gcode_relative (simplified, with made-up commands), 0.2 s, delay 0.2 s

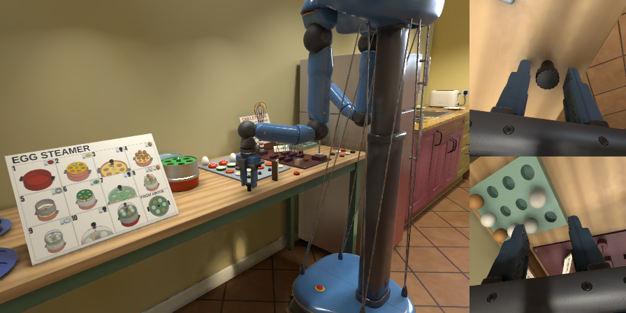R 418 -263 198, 29 -4 -96, -92 25 -29, 47. L 196 507 33, 0 0 -100, -98 -19 0, 40. Base. Camera -654 1272 446, 75 -61 -25, -64 -77 -5

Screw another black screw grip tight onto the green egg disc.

T2 G91 G1 X0.0 Y0.0 Z-2.1 A0.0 B0.0 C0.0 S33.6
